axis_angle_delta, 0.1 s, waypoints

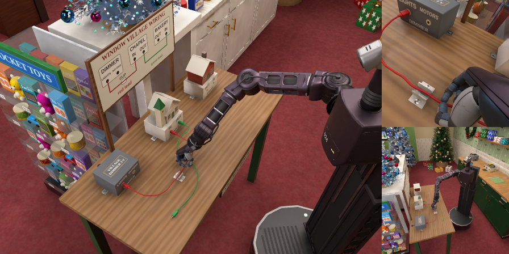R 609 -158 28, -4 43 -90, 81 -52 -28, 0, tips 15 29 91, 16 42 92, 6 37 56, -8 35 50, -18 34 45. Base. Camera 650 688 1189, -5 -68 -73, -100 8 0

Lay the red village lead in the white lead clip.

position: 0.3 -0.6 -1.3; rotation: -0.86 -0.50 0.08 8.5; thumb: 0.0 0.5 -0.2; index: 0.1 -0.4 -0.3; middle: 0.0 0.0 0.0; ring: 0.0 0.0 -0.1; little: 0.0 0.0 0.0
base: -0.1 0.0 0.0
